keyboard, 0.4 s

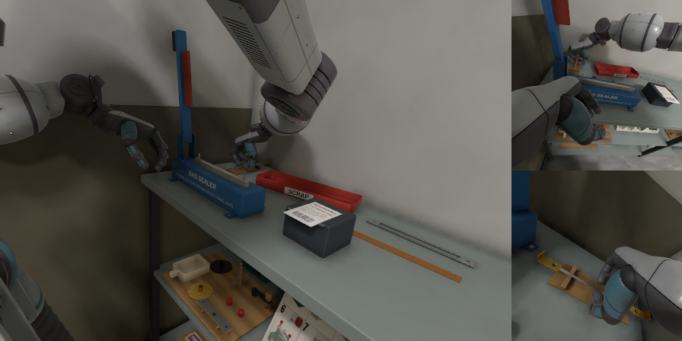R -20 320 1084, -3 100 2, -67 -4 74, 9, tips 24 37 133, 26 79 135, 9 54 93. L -255 227 738, 53 70 -47, -58 -11 -81, 30, tips 21 -33 153, 30 -83 155, 6 -83 155. Base. Camera 334, 3 29 96, 99 -10 0

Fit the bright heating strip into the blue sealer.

R> x7 thumb 0 5 0 index 1 -5 0
